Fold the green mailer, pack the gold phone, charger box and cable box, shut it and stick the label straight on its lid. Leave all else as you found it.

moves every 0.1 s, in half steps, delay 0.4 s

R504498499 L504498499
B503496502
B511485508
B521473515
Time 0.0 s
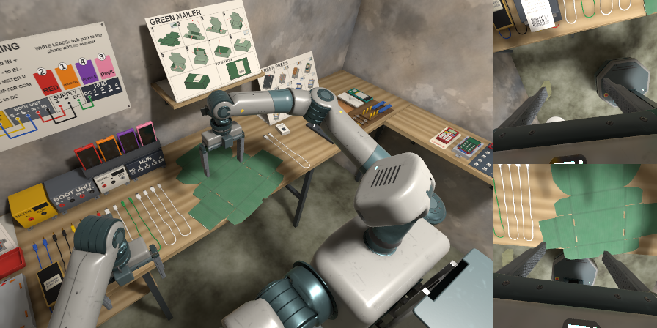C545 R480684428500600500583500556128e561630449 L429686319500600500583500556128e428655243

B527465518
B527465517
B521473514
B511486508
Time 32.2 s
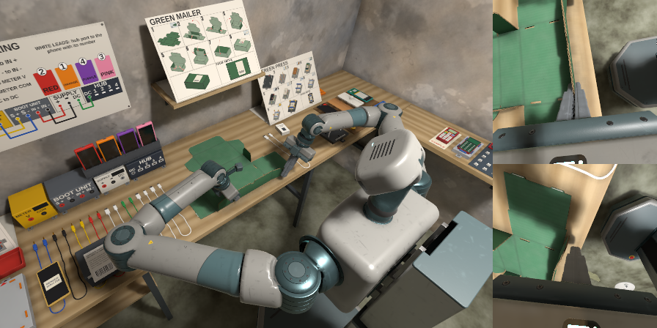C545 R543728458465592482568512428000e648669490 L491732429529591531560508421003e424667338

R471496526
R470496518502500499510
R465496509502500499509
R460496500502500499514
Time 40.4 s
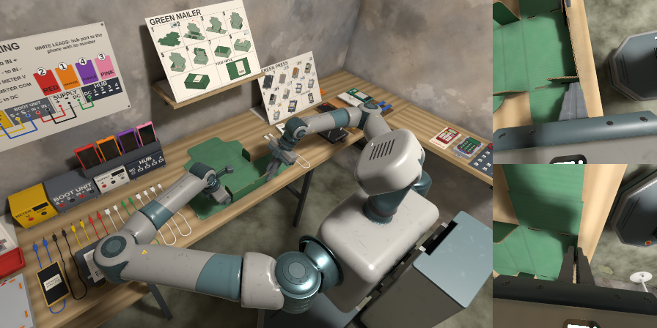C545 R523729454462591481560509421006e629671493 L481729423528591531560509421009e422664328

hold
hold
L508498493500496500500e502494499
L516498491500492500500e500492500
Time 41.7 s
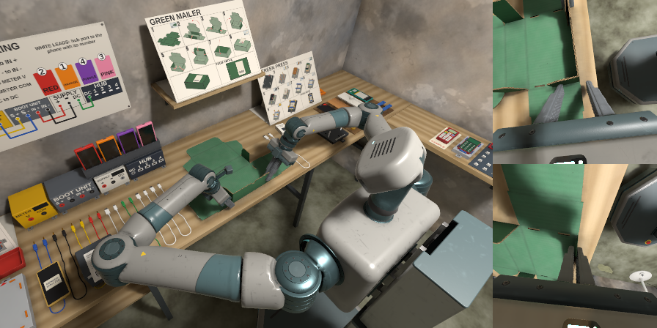C545 R523729454462591481560509421006e630671492 L483729424527590533564508423051e422664329

L526500496
hold
L509498495
hold
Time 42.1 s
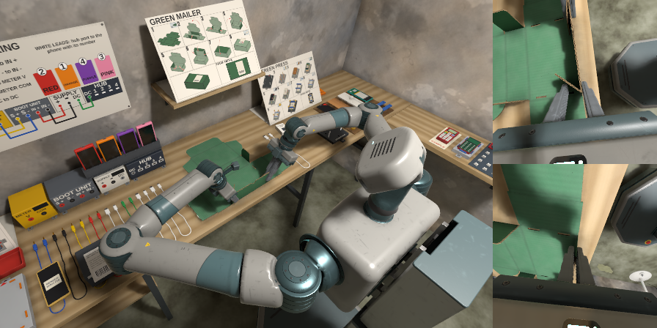C545 R523729454462591481560509421006e630671492 L489729428527591532564508423027e423664336

L504498499500500500473
hold
hold
hold
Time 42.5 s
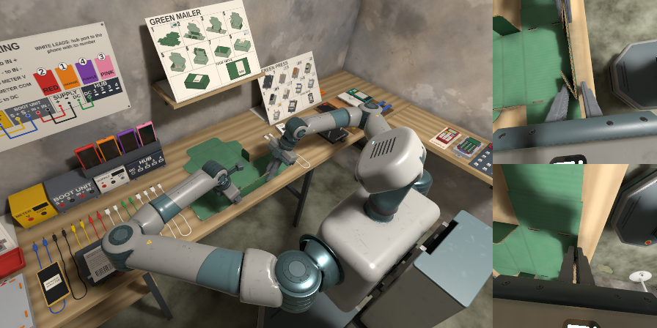C545 R523729454462591481561509421006e630671492 L492729428527591532564508423027e424665337

hold
hold
hold
hold
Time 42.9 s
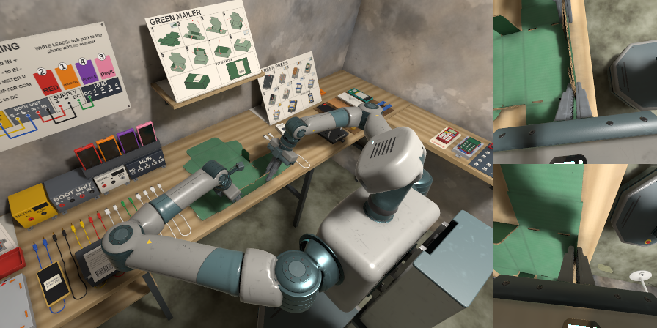C545 R523729454462591481560509421006e630671492 L492729428527591533564509424006e424665337

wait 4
R499498511500494500500
R501498523500490500510
R511498541500490500509
R525496547501494502521 L499498496
R542496547 L489498497
R556494543503498501527 L478498497500504500510
R546484534506486498500 L461496496500500500509
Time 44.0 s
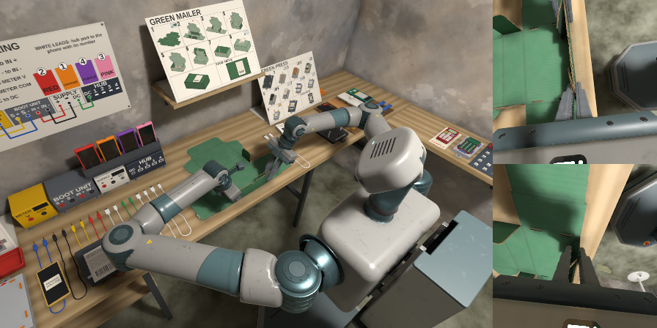C545 R523729456463590479563508423017e630671492 L492729428527590533564509424006e424665338

R529470531510470497496 L451496484500500500532
R510462531513458496500e483468505 L450498468
R498458528515452495500 L453496456500498500523
R491462526515452495500 L463488461496486499500
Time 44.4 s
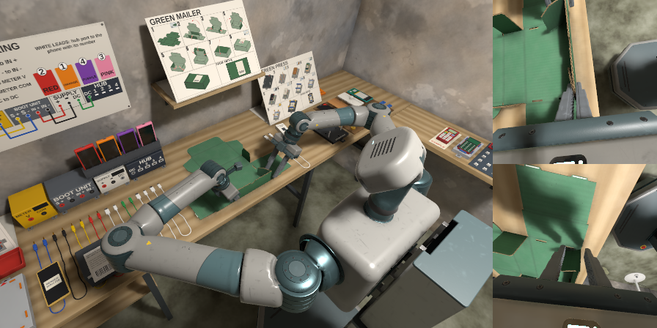C545 R530728463462590479564509424043e637670492 L490729428527590533564509423016e423665336

R486464528515452495500 L471478476492472501496
R477468528515452495500 L476468491487460500500
R471470528515450495500 L479466500485456500500
R465474528515450495500 L480466504485454499500e502466525
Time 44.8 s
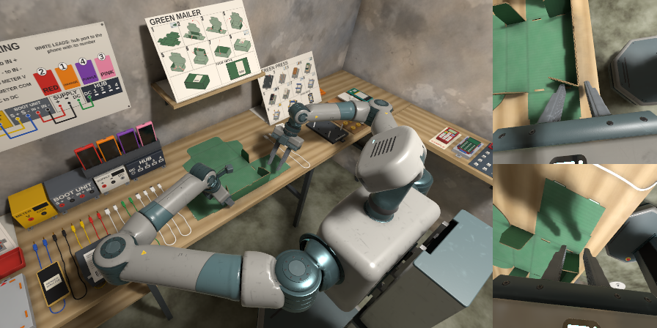C545 R532723468469592478580512441039e638666492 L482729424527590533564508424043e422664329

R460474527515452495500 L482468508485454499500
R460478527515452495500 L483470512485454499500
R460478527518452496503 L486472517485454499500
R458482528518452496500 L488474521485454500500
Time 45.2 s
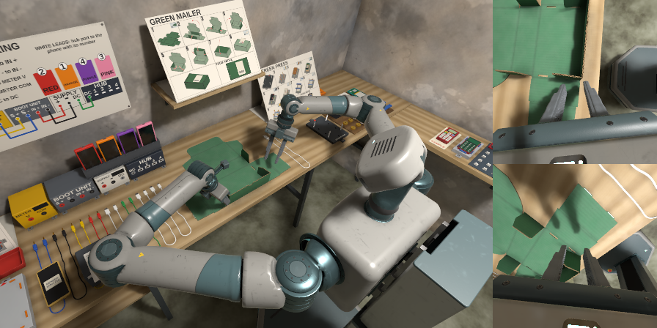C545 R528718473478595478593514466039e629662493 L478724422521592532579504439039e422661326

R458486528518452496500 L487476525485454500500
R458490526515452495500 L488478529485454500500
R458494526515452495500 L487480533487454498500
R458498526515452495500 L490482535487454498500
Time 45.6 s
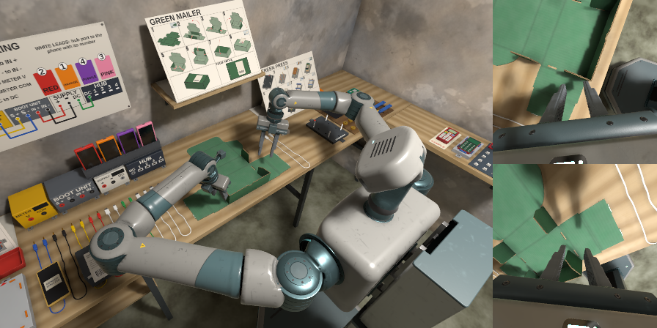C545 R521714478486597481599513494042e617659493 L475720424514595528592498461039e422656331

R457502528518452496500 L490482535487454498500
R456504527516450497500e434488483 L490482535485454500500
R457506528516450497500e431488482 L490482535485454500500
R456508527516452497500e435486481 L491482537485456500500
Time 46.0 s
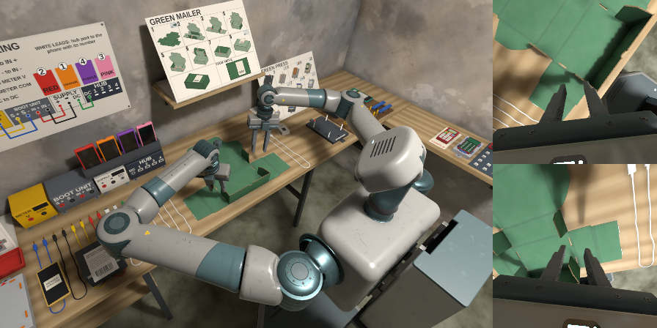C545 R514713482493599487597510523042e605656492 L472716429508597523599496487039e424652339

R458508526516454497504e437490480 L491482537487454500500
R470506518512468498500e455498485 L491482537487454500500e527478559
R485502511508482498500 L490482535487454500500
L491482537485454499500
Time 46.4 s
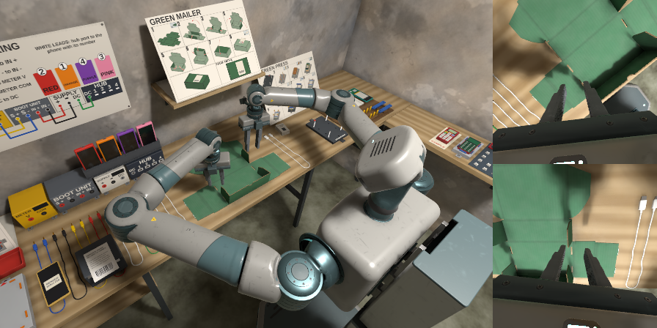C545 R507714487498600494587505549042e594654489 L470714435503599517599495513039e427649348

L493482536485454499500
R501498497 L491482537487454500500
L491482532487458500500
L493486523492470501500
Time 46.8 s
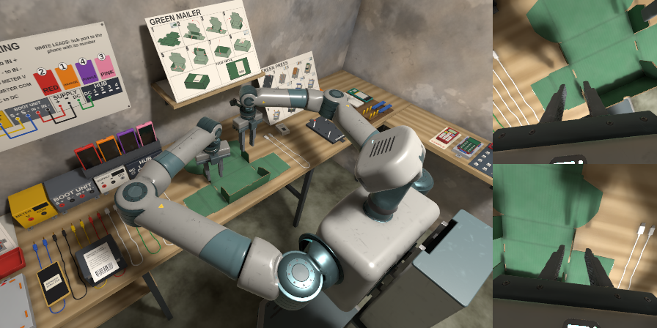C545 R502715490501600500577500564046e587653487 L469711441500600509592496538039e431645357

L497492511496484499503
hold
L500498500500498500500
hold
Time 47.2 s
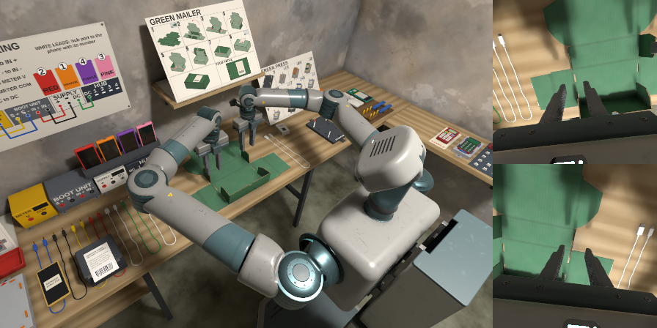C545 R502715490501600500577499564046e586653487 L467709447500600501580500560039e436643366

hold
hold
hold
hold
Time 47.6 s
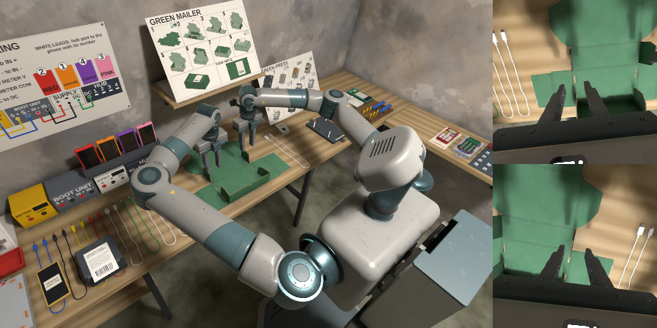C545 R502715490501600500577499564046e587653487 L466708448500600500577500564042e437642368

hold
L501498497
hold
L501498496
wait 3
R499534496501506502500 L492496502500506500500
R496568495501510502500 L485496507500510500500
R498590494 L485496507
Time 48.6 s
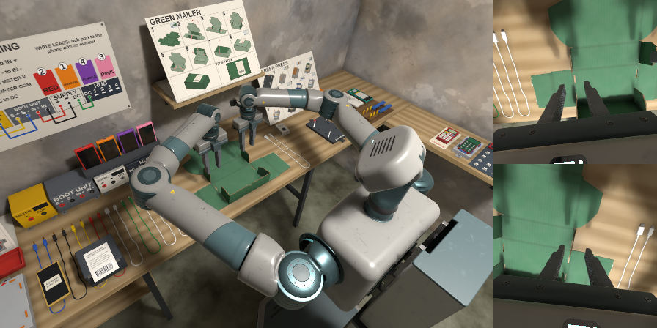C545 R502715490501600500577500564046e587653487 L466708448500600500577500564042e437642368

R499582496 L491498505501506502500
R501556496
hold
hold
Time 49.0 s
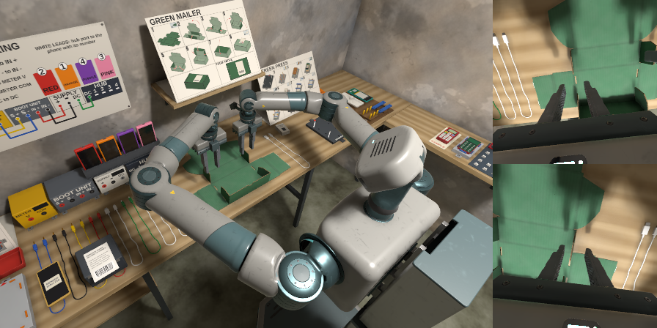C545 R501722490500600500579500561046e587655487 L465708449500600500579500562042e437642368

hold
hold
R502498499500500500460
R502498499500500500460
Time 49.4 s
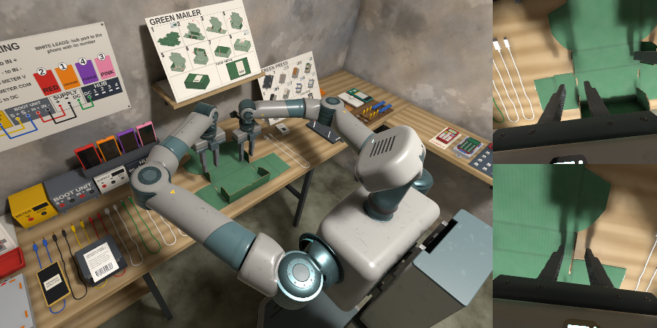C545 R501731489500600500580500561046e586661487 L464708449499600500580501560042e437642368

R502498499500500500460
hold
hold
hold
R501496497506500506500
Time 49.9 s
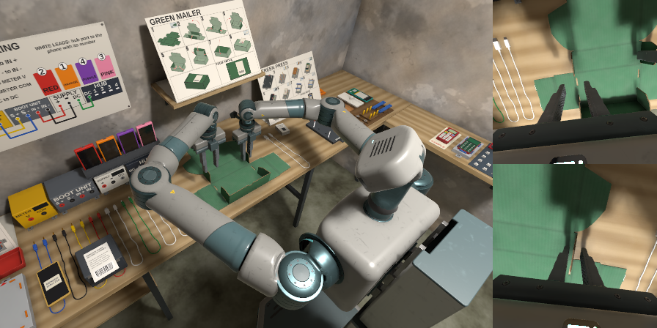C545 R501731489500600500580500561010e587662487 L464708449499600500580501560042e437642368

R503492497519500515500
R506488494531500524500
R508488491536500528500
R509488489539500530500
R507488489539500530500
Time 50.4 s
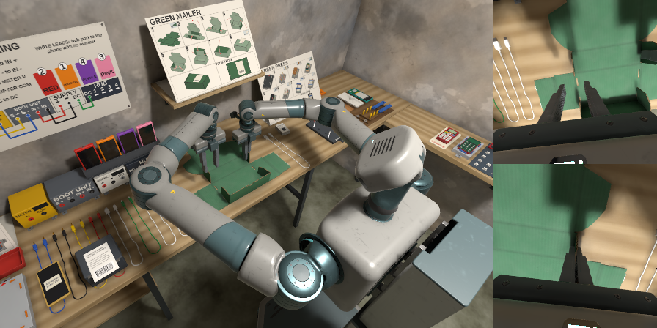C545 R501731489500600500580500560002e587662487 L464708449499600500580501560042e437642368

R507488487541500531500
R508490487541498531500
R508492487541498531500
R508492487539498532500
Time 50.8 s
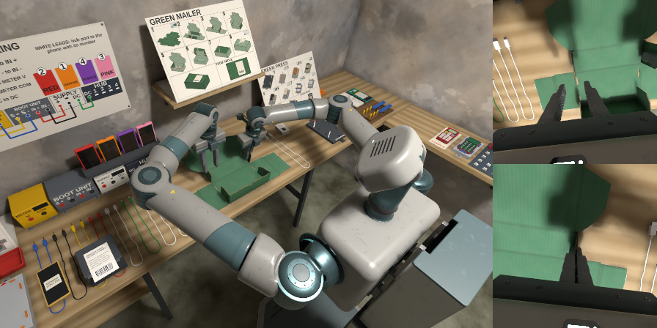C545 R502729489486597519580500560002e595660490 L464708449499600500580501560042e437642368

R508494487539500532500 L501518497
R508494487541500531500 L501556497e497532503
R509496489536500526500 L501586497e498544507
R506496492 L499596498
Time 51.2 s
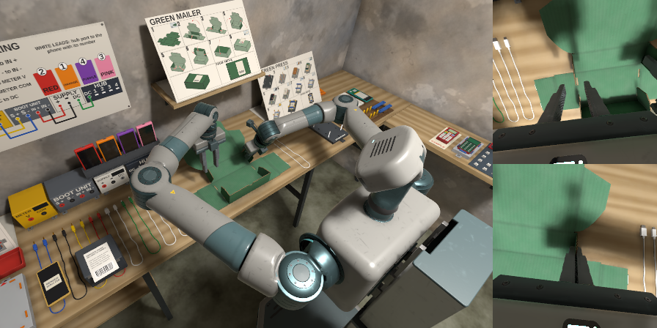C545 R503728487470587540580500560002e602662491 L464708449499600500580501560042e437642368

L499578498
L502544499
L501518497
hold
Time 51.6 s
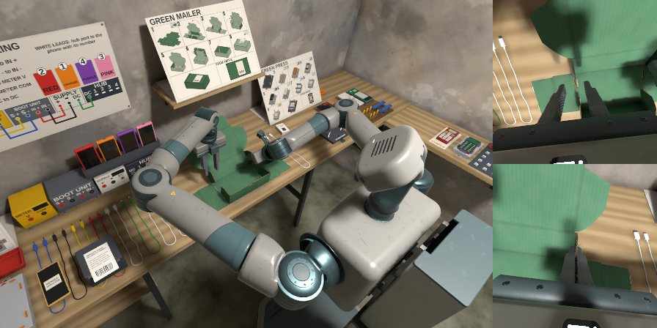C545 R504727485457570557580500560002e604667491 L464715449499600500580501560042e437646369

hold
hold
L502498499500500500460
L502498499500500500460
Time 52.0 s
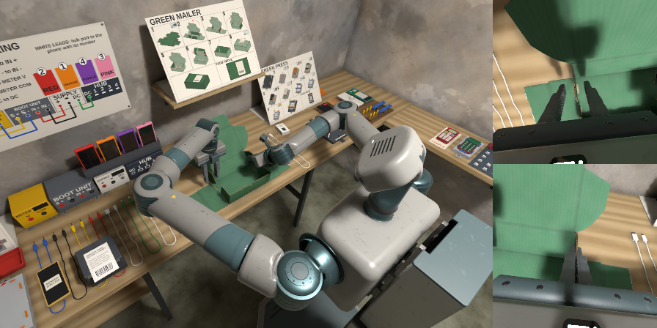C545 R505727485455566560580500560002e604669491 L464725449499600500580501560042e437651369

L502498499500500500469
hold
R502498499503500501528
hold
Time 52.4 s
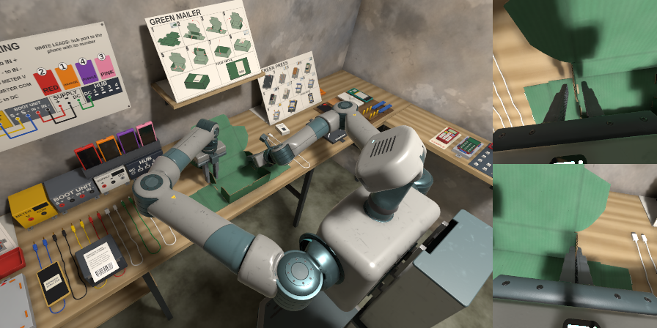C545 R505727485455566560580500560002e604669491 L464725449499600500580501560015e437651369

hold
hold
R506478492493498498500 L503500495508500506500
R516446478478496497500 L506502492519500515500
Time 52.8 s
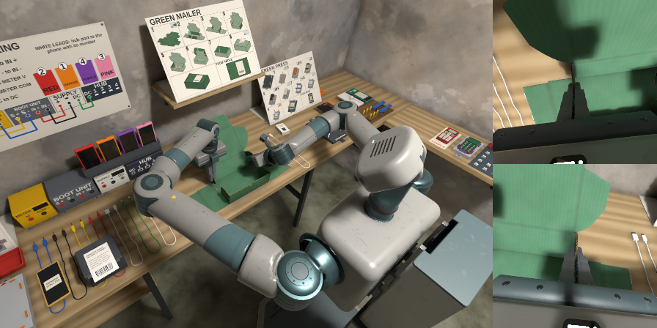C545 R505727485455566560580500560020e604669491 L464725449500600500580501560002e437651369

R528418470465494494500 L508504487531500524500
R540410466458492492500 L510506484538500528500
R554422479455490491494 L512506484539500530500
R572442496453490490500 L510508486539502530500
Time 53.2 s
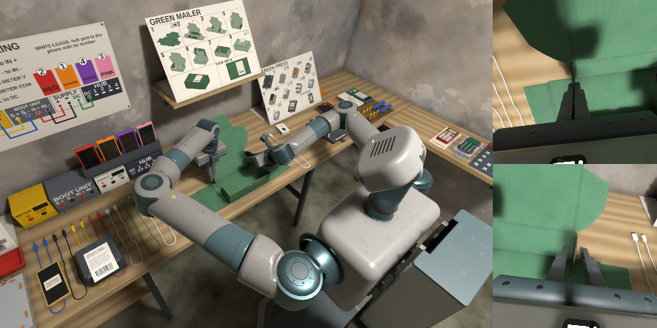C545 R505726484455567559580501561030e605668491 L464725449498600501580501560002e437651369

R588466514451490490489 L510510486539502530500
R603486526451490490500 L511510488539502530500e490520480
R606504529451490492496 L513512488539502530500e491526486
R606522531453490492500 L511512488539500530500e497538497
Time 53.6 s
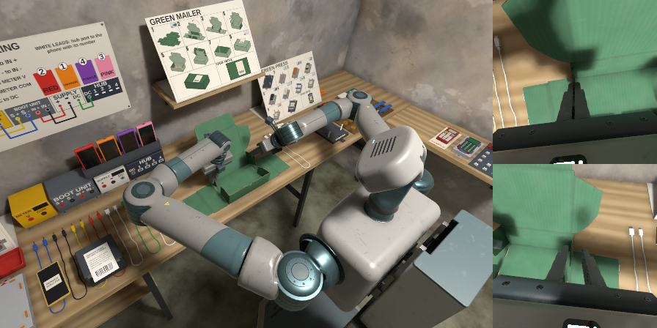C545 R512713480456580541577511563024e614658493 L465726447483596521579501561002e433651362

R602540531453490492496 L510510491533500525500e498536501
R597554528453490492500 L506506494522500516500
R596562526453490492497
R594564527453492492500 L501500497
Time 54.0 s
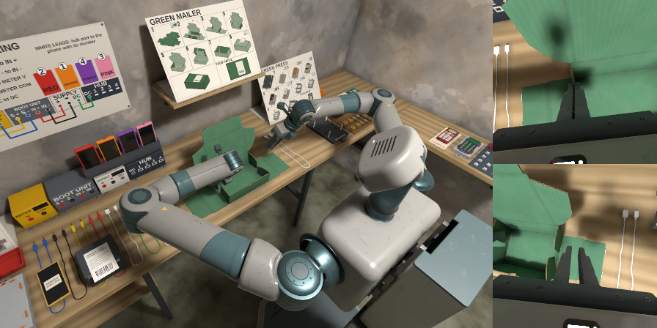C545 R528711484459590515575524562015e636655493 L467728445468585542580501560002e430653358

R580554521462492493500
R550534513475496495500
hold
hold
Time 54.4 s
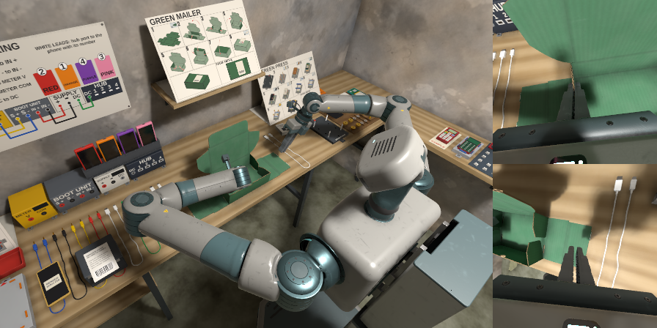C545 R544720489463592488573537558006e652660489 L468729444460576551580500560002e430658358

R501498497499500498494
hold
hold
hold
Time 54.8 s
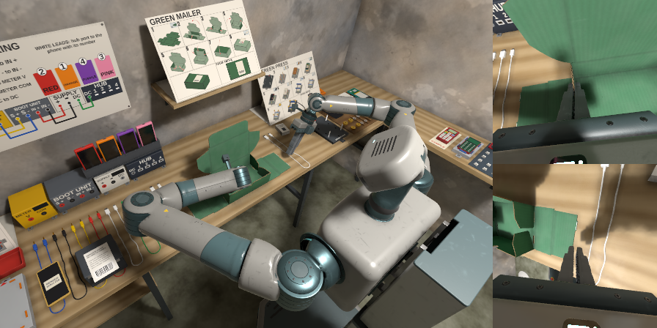C545 R552726492465590474572543554006e658664487 L468729444460576551580500560002e430658358

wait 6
R499498496
hold
hold
R497516497502498499500 L499498498503500497500
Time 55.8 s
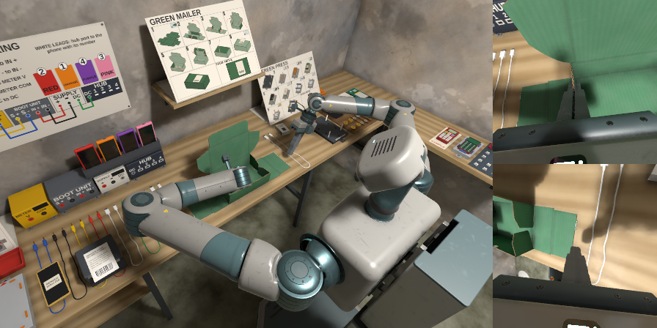C545 R552726492466590474572543554000e658664487 L468729444460576551580500560002e430658358

R496534495 L499498496506500492500
R495542491 L497498497509500489500
R492538488 L496498495511500488500
R484522484
R474510479
R472494477e473496508 L499500498502500499500
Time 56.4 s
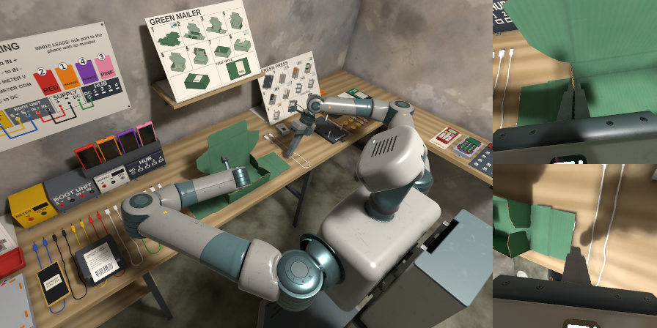C545 R552729491466591474572542555000e657665488 L468729444462576552580498560002e430658357

R474480479 L500500500499500503500
R477464482 L502500499497500505500
R474456479 L507500502495502506500
R469450474 L509502501495504506500
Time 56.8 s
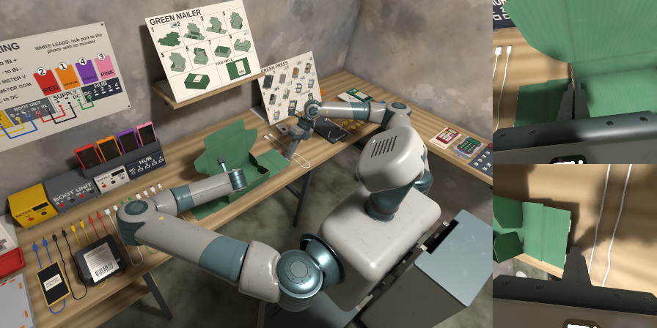C545 R549733489466591474572542555000e655667488 L467729444465576555580493560002e428660352

R461448468499500503500 L509502503495504506500
R455442464491500511500 L509504501
R452438461484500522510
R449442459477500528507
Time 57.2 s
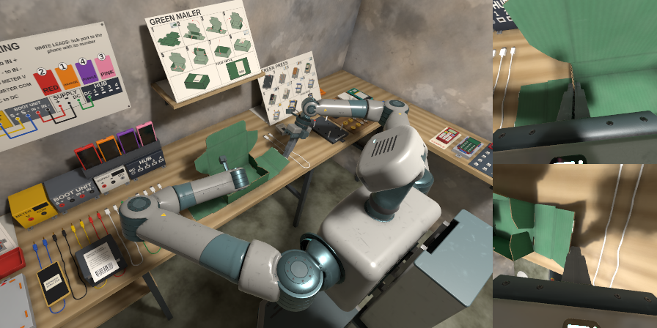C545 R546728486467591475572542555000e653665489 L467729444461576552579498562002e429659355

R447450458476500531518
R441466454476500531500e494524500
R433480448478500530534
R430496445484500524500
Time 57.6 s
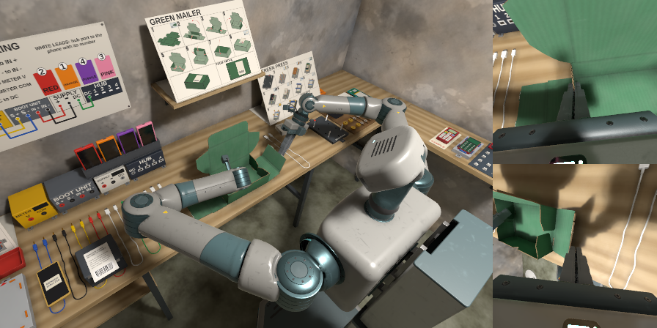C545 R539719481461587470569549553010e649663490 L467729444460575552579500561002e430659357

R427506443490500516516
R429510443
R432512444500502500504 L504504499
R451514457510504493500e438488511
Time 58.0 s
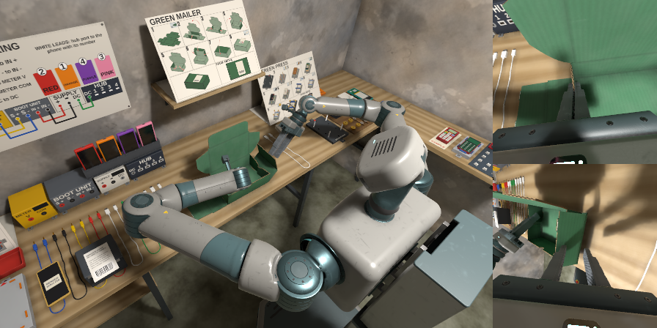C545 R529714474447575460559566546039e649666490 L467729444460575552579500561002e430659357

R471514474523508486500e447466511
R488514487532510481500e455452510
R496512495536512480500
R496512495538512482500
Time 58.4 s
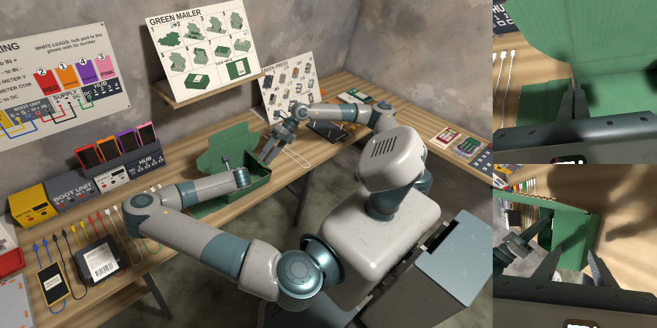C545 R518715465444572458557570544060e642670491 L467729444460575552580500561002e430659357

R497512497539512483500
R497514497541512483500
R499516498541512485500
R499518498542510487500
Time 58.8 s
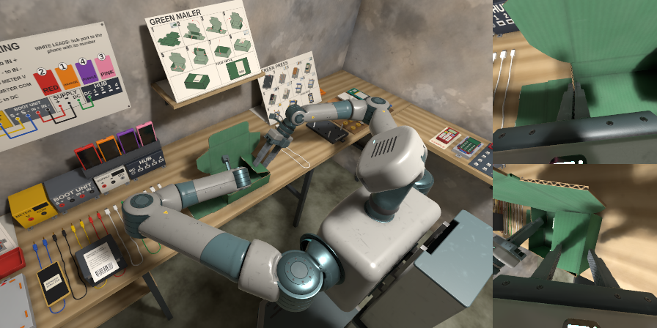C545 R515718463450582474566556551059e634664493 L467729444460575552580500560002e430659357

R500520500543510489495
R501522502543508489500
R501528504543506489500
R501528504542504487500
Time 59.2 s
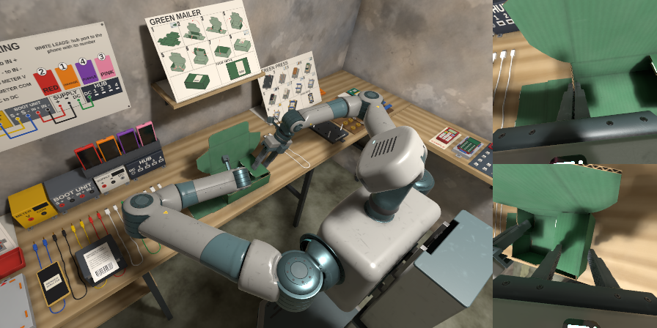C545 R515720463456590497574538556059e625658493 L467729444460575552580500560002e430659357

R502528506541504485492e410490487
R504522505543502484500e404486482
R504518507541502485494
R508518512535502499500
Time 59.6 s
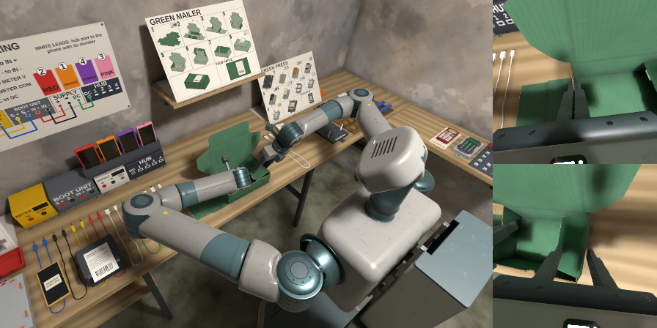C545 R515723463461590520578520560055e615655493 L468729444460575552580500560002e430659357

R512518517527500512488
R516514516516500516500
R515506514508500512487
hold
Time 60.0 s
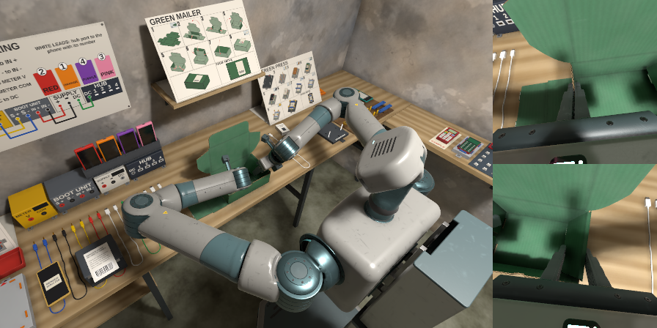C545 R515727464469586542579499561041e600653491 L468729444460575552580500560002e430659357

R508498504
hold
hold
R504498501499500498500
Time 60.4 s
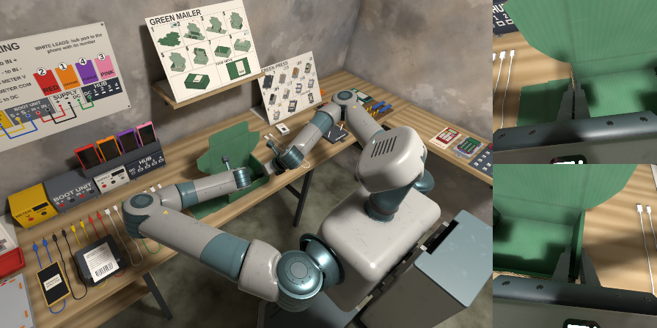C545 R517729467463579549580500561017e600656491 L468729444460575552580500560002e430659357

R504498501499500498492
hold
hold
R502500499499500498497
hold
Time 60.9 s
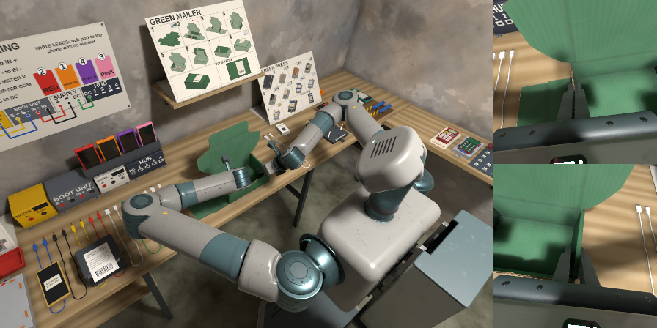C545 R517729467462578549579500561017e601656491 L468729444461575553580500560002e430659357

hold
hold
hold
hold
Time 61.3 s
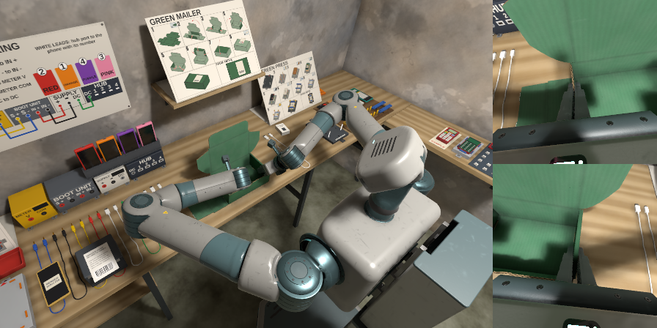C545 R517729467463578550580500560009e601656491 L468729444460575552580500560002e430659357

R501498497
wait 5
R504500499
hold
hold
L501504497497500499521
R504500499500498500500
hold
R501498497
L503494497
L511482488
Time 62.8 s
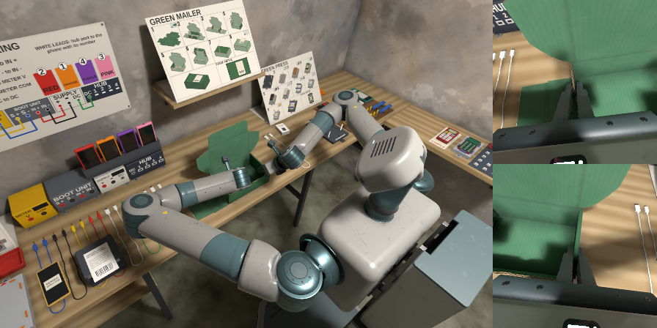C545 R517729467463578550580500560009e602656491 L468730444461576552580500560023e430659357

L517462480e503476501
L515428487e503450501
L513404502500500500491e503434503
L526404521495500491500e511434515
